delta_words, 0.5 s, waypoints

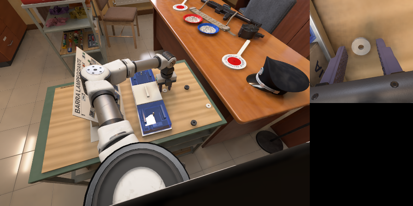R 64 642 545, 0 100 0, 96 0 26, 46. Base. Camera 669, 0 83 56, 100 0 0

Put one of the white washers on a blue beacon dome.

R down 4 tipaway 0 close 20 B500500500
